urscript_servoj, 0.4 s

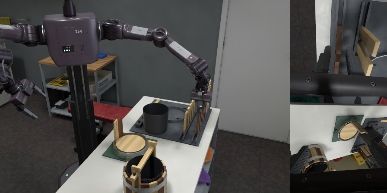R joints 117 41 -128 81 -58 55 73, 537 -186 1216, -18 53 -82, -86 32 40, 110. L joints 85 61 -124 40 -61 27 -142, 446 652 1004, 0 0 -100, -62 -79 0, 27. Torso joints 921. Base. Camera 1660 -6 1778, -86 24 -45, 27 96 -1
servoj([2.0466, 0.7221, -2.2288, 1.4131, -1.0037, 0.9559, 1.2690]) # right
rq_move(0) # right
servoj([1.4762, 1.0717, -2.1587, 0.6897, -1.0639, 0.4696, -2.4781]) # left
rq_move(193) # left
set_torso([0.921])
set_base([0.000, 0.000, 0.0000])

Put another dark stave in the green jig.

servoj([1.4803, 1.0767, -2.1546, 0.7052, -1.0647, 0.4581, -2.4719]) # left
set_base([0.000, 0.000, 0.0001])
